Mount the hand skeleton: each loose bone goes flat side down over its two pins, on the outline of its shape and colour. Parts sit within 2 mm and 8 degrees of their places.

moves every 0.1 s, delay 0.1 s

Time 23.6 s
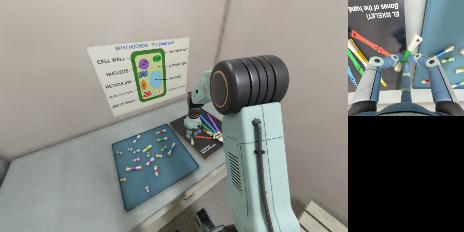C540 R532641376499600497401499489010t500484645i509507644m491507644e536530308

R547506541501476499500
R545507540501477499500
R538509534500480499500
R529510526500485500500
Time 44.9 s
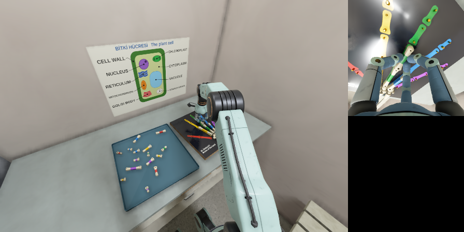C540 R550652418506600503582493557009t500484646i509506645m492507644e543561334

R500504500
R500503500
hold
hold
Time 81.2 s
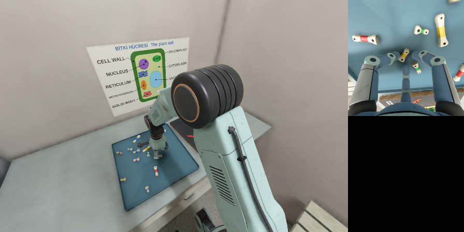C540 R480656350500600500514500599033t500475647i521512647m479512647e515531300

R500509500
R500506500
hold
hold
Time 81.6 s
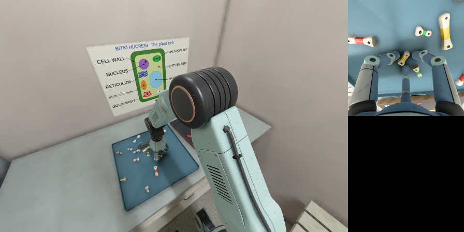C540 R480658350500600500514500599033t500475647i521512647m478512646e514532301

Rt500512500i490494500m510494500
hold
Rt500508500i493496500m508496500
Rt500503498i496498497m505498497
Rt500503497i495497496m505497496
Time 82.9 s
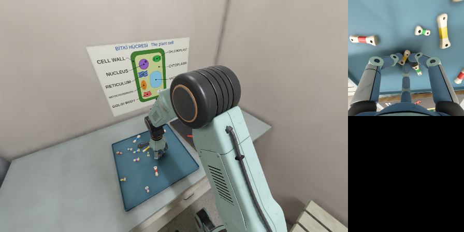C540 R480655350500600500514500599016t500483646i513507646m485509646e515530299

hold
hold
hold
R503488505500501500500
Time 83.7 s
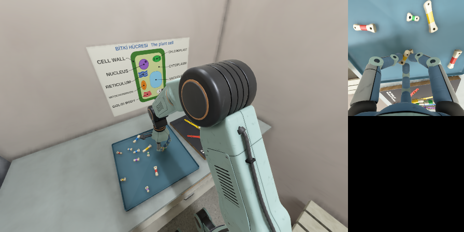C540 R485645357500600500520500598017t500483646i513507646m485509646e519528298

R533493544500511500500
R534497545500511501500
R535500546501511501500
R535500546501511500500t500504498i502499500m503496498
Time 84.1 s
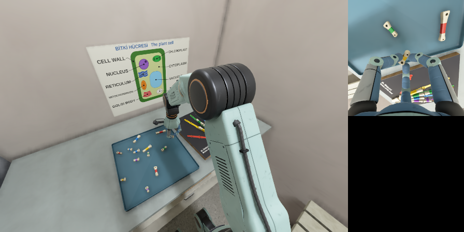C540 R500642376498600500536500593017t500483646i513507646m485509646e523531305

R535500546501511500500m502496498
R535502547502512500500
R534504545502512500500i501499500m503495498
R534505544501511500500t500505498i500499500
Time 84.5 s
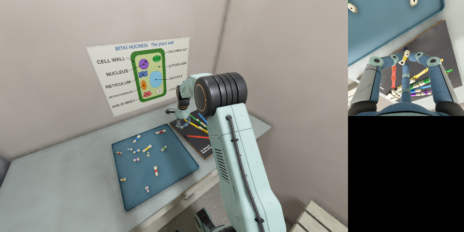C540 R518643399498600502554499584017t500483646i514507645m485509646e530543320

R533506543501510500500
R527507537501509500500t500504498i501499500m502496498
R521507529501507500500i500499500m503495498
R514507519501505500500
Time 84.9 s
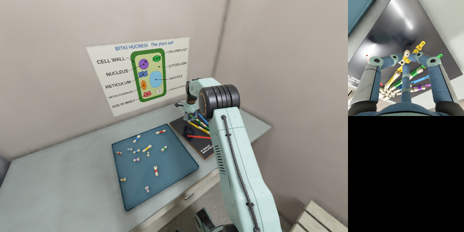C540 R530646415498600502564499576017t500483646i514507645m486508646e536556331

R509507511501503500500t500504499i501500501m502496499
R504506505m501497499
Ri501500500
R499501500501500499500
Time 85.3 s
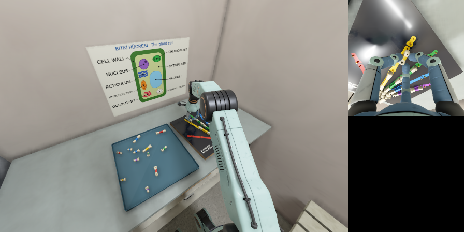C540 R532648418498600503567499575017t500483646i514507646m485509646e537560333

R499501500
hold
hold
hold
R500503500501500502500
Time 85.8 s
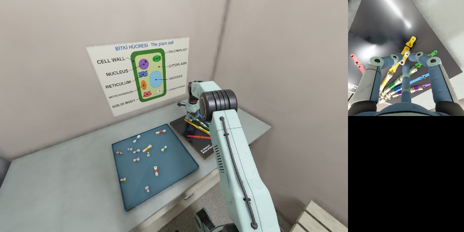C540 R532648419499600504567498575017t500483646i514507646m485509646e537560333

R500506500501500504500
R500507500501500503500
R500507500
R500506500
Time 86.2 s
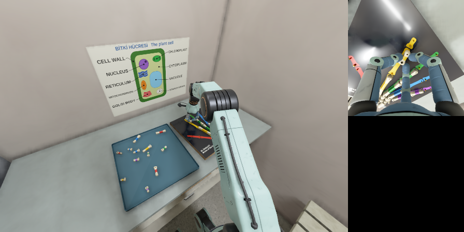C540 R532651419495600505567499575017t500483646i514507646m485509646e537559333

R500506500
R500505500
R500504500
R500503500
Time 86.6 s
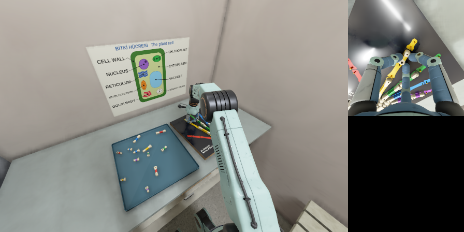C540 R532653419495600505567499575017t500483646i514507646m485509646e537560334

hold
hold
R500500500t500501499m501498499
Rt500499500m500499500
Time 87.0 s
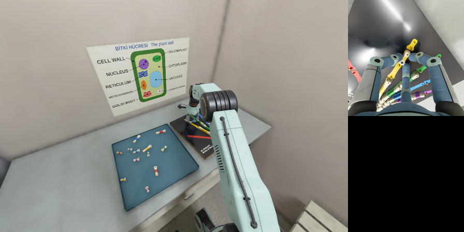C540 R532654419495600505567499575017t500483646i514507646m485509646e537560334

Rt500498500i502501500m498501500
Rt500496500i504502500m496502500
R500499500t500493500i507504500m493504500
Ri506504501m492504501
R500497500m496502501
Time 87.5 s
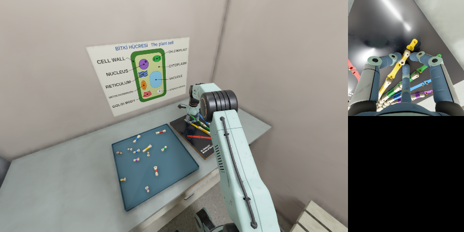C540 R532653419495600505567499575028t500477646i518510646m480512646e537560334

R500494500
R500489500
R499486499
R495485496500497500500
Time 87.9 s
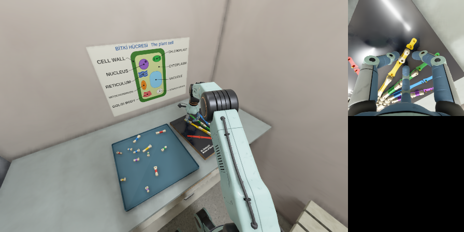C540 R532650418495600505567499575034t500475646i521512646m478513647e537558333

R489485491499493500500
R478487482499486500500
R466490475499480499500
R458494468499475499500
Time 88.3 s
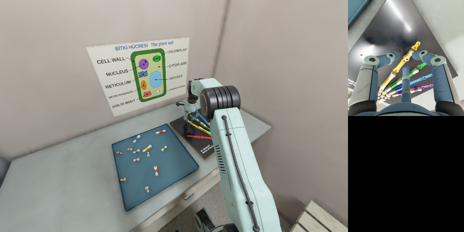C540 R527644414494600504557500582034t500475646i521512646m478513647e535554329

R453496464499471499500
R451498462500470498500
R452499463500470498500
R451500462499470499500
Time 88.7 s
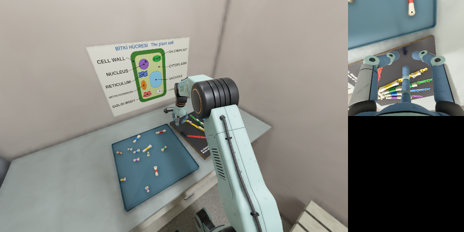C540 R507643399496600502520499598034t500475646i521512646m478513647e526544320

R452500463499471499500
R452503463499470499500
R451506462500470499500
R451509462500471499500
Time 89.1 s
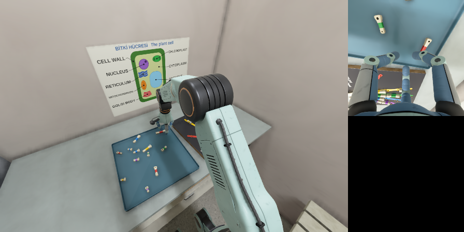C540 R485643383498600500474499596034t500475646i521512646m478513647e518539312

R453509464500472499500
R461510470500476499500
R470512477500482500500
R480513484500488500500
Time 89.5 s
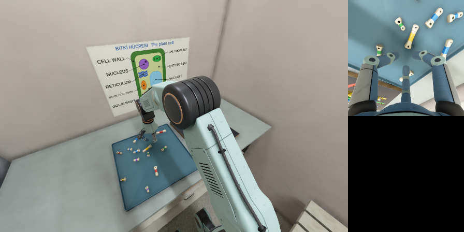C540 R466647368500600500437500578034t500475646i521512646m478513647e509539307

R488513491500493500500
R495509496
R498504499500499501500
R500501500
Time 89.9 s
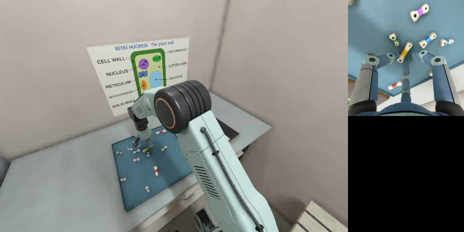C540 R459652363500600500427500569034t500475646i521512646m478513647e505541306

hold
hold
R500504501
R499508502
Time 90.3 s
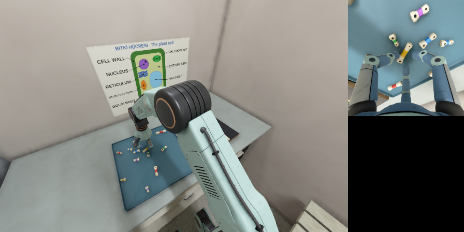C540 R459652363500600500427500568034t500475646i521512646m478513647e505541306

R499511502
R500512501
R500509500
R500505500
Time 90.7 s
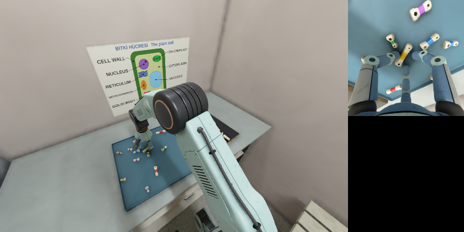C540 R459657363500600500427500569034t500475646i521512646m478513647e504544308

R500503500
hold
hold
Rt500511500i490494500m510494500
R500500500
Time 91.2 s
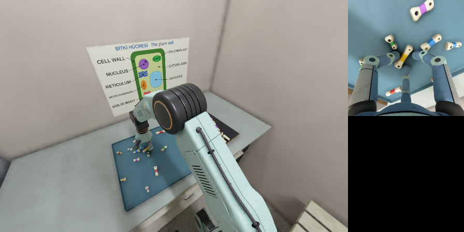C540 R459658363500600500427500569034t500475646i521512646m478513647e504544308

Rt500510500i494496500m510494500
Rt500502499i497498498m503498498
Rt500503497i495497496m505497496
hold
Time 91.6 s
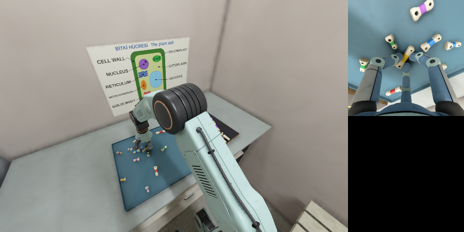C540 R459658363500600500427500569017t500483647i514508647m486509647e504544308

Rt500507497i493496497m506496497
Rt500507498
hold
hold
